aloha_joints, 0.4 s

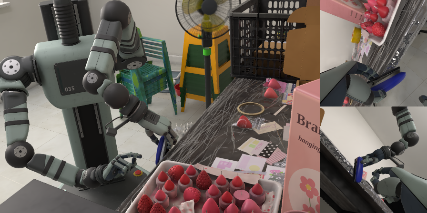R joints 46 9 74 74 -71 -7 -127, 497 123 706, 71 70 -9, 7 6 100, 0, tips 27 66 79, 26 88 103, 4 34 54, -8 32 49. L joints 137 -10 26 94 67 -29 26, 505 212 789, -25 26 -93, -65 -76 -4, 26, tips 12 -18 105, 20 -56 105, 5 -58 105, -9 -36 47. Torso joints 499. Camera 1312 36 1336, -87 19 -46, 25 96 -9
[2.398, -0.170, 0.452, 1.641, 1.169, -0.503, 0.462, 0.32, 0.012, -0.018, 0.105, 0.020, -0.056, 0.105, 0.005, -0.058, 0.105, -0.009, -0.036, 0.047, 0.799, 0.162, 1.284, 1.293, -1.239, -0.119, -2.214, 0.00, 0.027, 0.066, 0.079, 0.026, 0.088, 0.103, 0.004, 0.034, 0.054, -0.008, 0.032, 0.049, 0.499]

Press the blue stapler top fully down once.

[2.397, -0.169, 0.451, 1.640, 1.169, -0.503, 0.461, 0.14, 0.014, -0.033, 0.102, 0.019, -0.052, 0.104, 0.005, -0.051, 0.103, -0.009, -0.036, 0.047, 0.801, 0.172, 1.278, 1.309, -1.246, -0.120, -2.219, 0.00, 0.027, 0.066, 0.079, 0.024, 0.092, 0.102, 0.004, 0.034, 0.054, -0.008, 0.032, 0.049, 0.499]
